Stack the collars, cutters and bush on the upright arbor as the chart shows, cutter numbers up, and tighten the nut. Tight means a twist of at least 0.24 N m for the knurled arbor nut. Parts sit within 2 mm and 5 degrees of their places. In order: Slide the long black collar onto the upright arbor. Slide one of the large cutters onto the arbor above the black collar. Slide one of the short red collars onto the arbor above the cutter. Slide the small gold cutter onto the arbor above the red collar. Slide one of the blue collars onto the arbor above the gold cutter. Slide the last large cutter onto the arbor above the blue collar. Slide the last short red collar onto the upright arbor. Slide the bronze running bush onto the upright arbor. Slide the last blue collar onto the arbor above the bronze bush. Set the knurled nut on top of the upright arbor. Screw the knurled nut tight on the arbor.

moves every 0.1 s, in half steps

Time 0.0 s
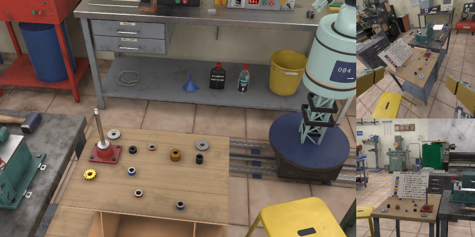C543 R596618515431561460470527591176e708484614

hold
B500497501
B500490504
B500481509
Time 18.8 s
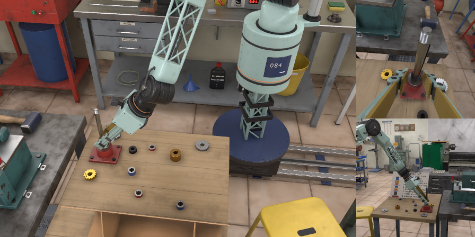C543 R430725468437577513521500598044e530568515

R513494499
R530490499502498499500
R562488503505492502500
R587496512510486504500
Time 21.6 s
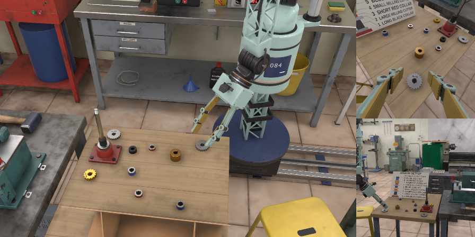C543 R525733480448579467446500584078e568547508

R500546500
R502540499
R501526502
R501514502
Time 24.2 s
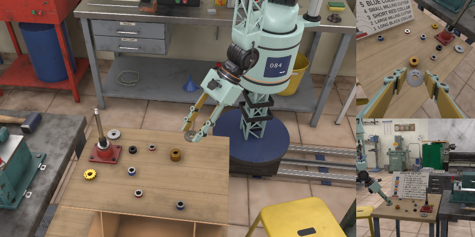C543 R511724477450581470442494581055e563540516

R414438481512488497500
R416438481511484495500
R418440480510480492500
R423444482507478491500
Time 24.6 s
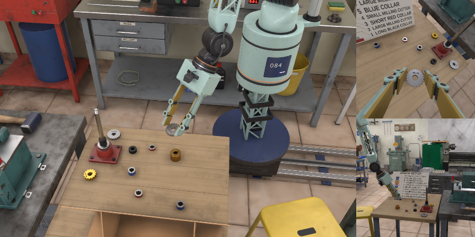C543 R494711473459587472432491572055e556530532

R429448486503478492500
R440454486502478495500
R452462488500480496500
R458468487498484496500
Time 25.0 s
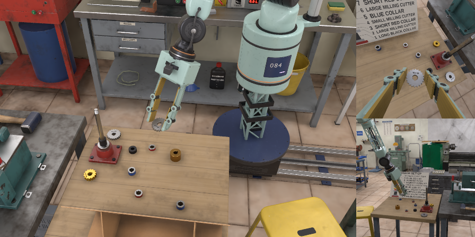C543 R482703471468589468421493561055e549526542

R460468488498486496500
R460466488498484494500
R451460486496480495500
R440454480491476495500
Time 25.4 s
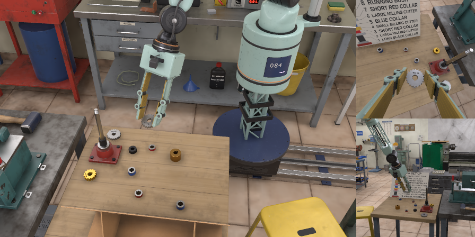C543 R474698469474590464415496552055e544525548

R433452480490472496500
R424446479486470497500
R418444480482468499500
R412444480478468500500
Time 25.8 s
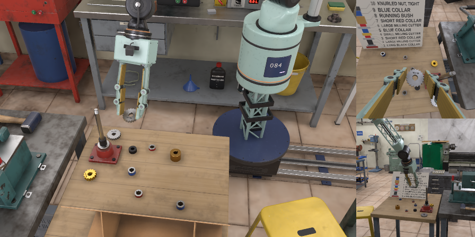C543 R459687466486588454405502532055e534527556

R412450480478470505500
R416456485479476507500
R428464489482484508500
R444476491485490506500
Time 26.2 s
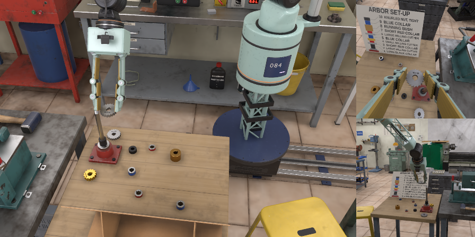C543 R440678463494581441401502512055e522533561

R463484494
R479492496495500504500
R490498498497500503500
R497498499
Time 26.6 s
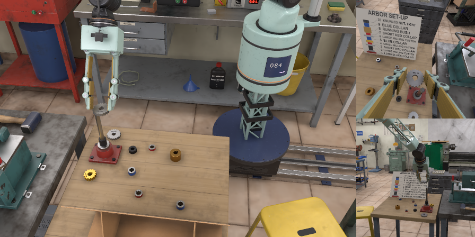C543 R436676462493579439401500511055e519535562

hold
hold
hold
R492502508
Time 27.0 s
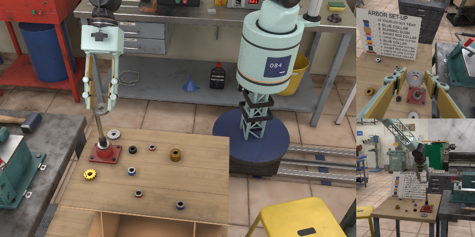C543 R436676462493579439401500511055e519535563

R484504518
R474508530
R465514536
R473522529
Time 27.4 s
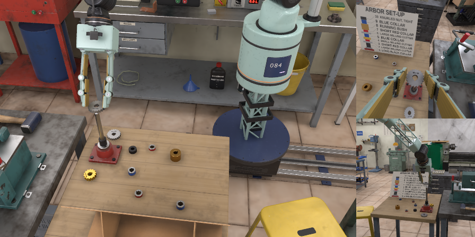C543 R430679469494579439401500511055e516537565

R485528515
R496530506
R501526502
R502526499
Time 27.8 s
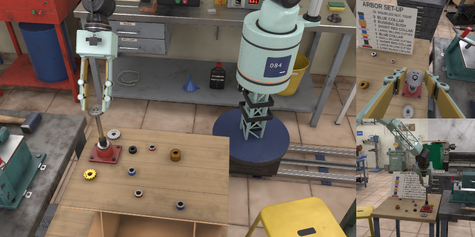C543 R429684470494579438401500511055e512540565

R500526500
R500530500
R500532500
R500538500
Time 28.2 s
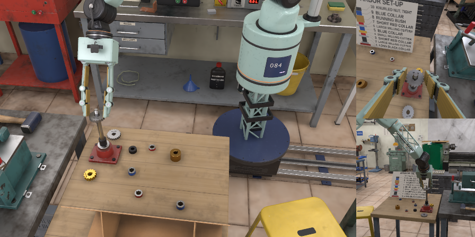C543 R429691470494579439401500511055e510544564

R500544500
R500550500
R500554500
R500552500
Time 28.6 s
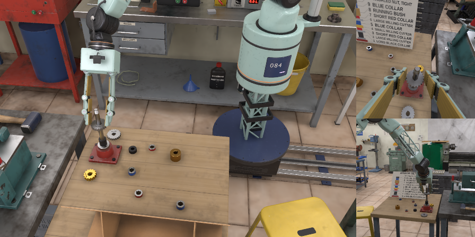C543 R429702470493579439401500511055e506549562

R501554502
R501556502
R500552500
R500542500
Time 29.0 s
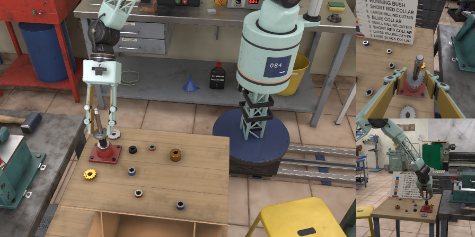C543 R429714470494579438401501511055e502556559

R500534500
R501520502
R500512500500500500518
hold
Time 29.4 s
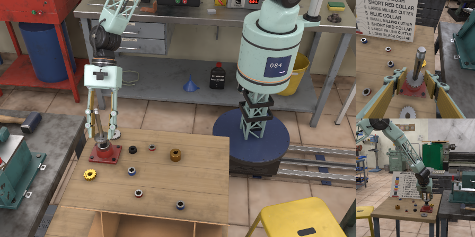C543 R429718470494578438401500511060e500560558

hold
hold
hold
hold
R504494509
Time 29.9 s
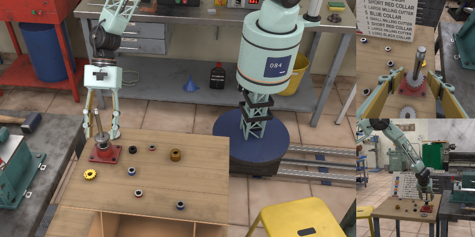C543 R429718470494579439401500511074e500560558

R512486523
R535476542500506496500
R559474553500512494500
R573478541500512494500
